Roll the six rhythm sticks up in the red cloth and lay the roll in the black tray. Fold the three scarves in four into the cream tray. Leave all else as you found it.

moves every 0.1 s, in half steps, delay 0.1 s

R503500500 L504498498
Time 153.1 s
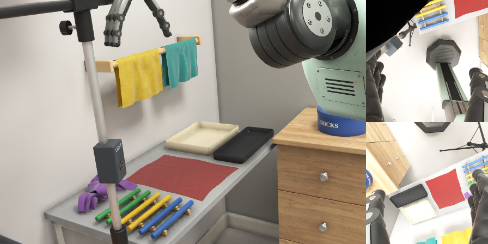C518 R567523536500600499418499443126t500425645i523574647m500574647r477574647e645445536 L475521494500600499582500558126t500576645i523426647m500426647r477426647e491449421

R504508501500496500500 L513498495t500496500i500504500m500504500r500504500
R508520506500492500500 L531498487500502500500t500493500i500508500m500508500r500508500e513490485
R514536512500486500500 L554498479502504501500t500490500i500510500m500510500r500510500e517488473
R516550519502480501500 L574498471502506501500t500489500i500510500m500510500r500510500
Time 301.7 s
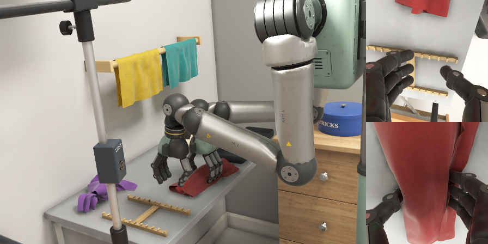C518 R508653575500600500577500436064t500457645i523539647m500539647r477538647e597601571 L483632528486599509582517446039t500529645i523472646m500472646r477472647e561605475

hold
Rt500510499
hold
hold
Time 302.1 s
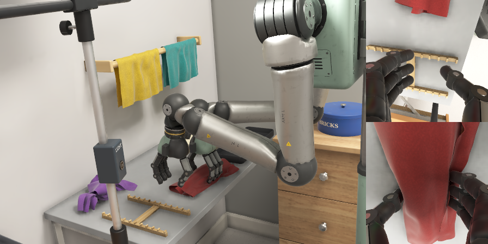C518 R508653575500600500577500436063t500458645i523539647m500539647r477538647e597601571 L483632528486599509582517446039t500529645i523472646m500472646r477472647e561605475

hold
hold
hold
hold
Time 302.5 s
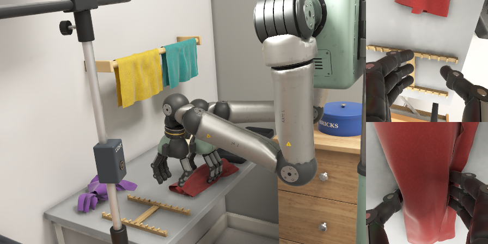C518 R508653575500600500577500436063t500458645i523539647m500538647r477538647e597601571 L483632528486599509582517446039t500529645i523472646m500472646r477472647e561605475

hold
R503500500
R503496500
R503494500
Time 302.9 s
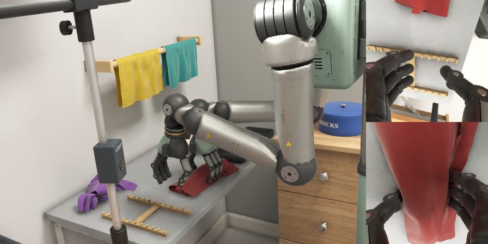C518 R508653575500600500577500436062t500458645i523539647m500538647r477538647e597601571 L483632528486599509582517446039t500529645i523472646m500472646r477472647e561605475

R503492500t500510499r500495500
R503492500m500495500r500494500
R503492500t500509499i500494499m500495500
R502492501t500509499i500494499m500494500r500494499
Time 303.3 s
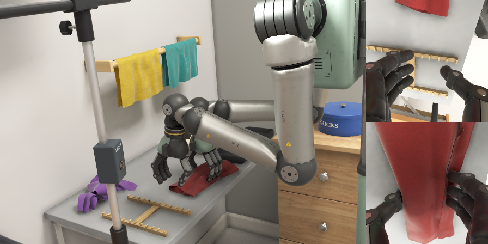C518 R508652575500600500577500436057t500462645i523538647m500537646r477536647e597601570 L483632528486599509582517446039t500529645i523472646m500472646r477472647e561605475

R502490501i500494499r500494499
R500490500
R501490498t500503500m500497500
R503488500i500498501
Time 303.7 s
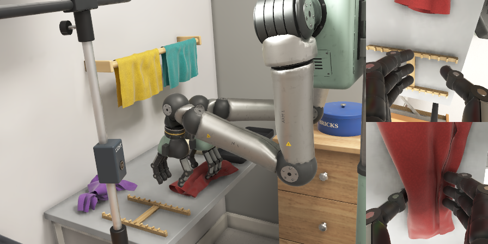C518 R508650576500600500577500436046t500468644i523532646m500532646r477530646e597601570 L483632528486599509582517446039t500529645i523472646m500472646r477472647e561605475

R503488500500498500500m500498500r500498501
R503486500500496500500t500500501
R500484500500494500500i500499500
R500484500500494500500i500499500m500499500
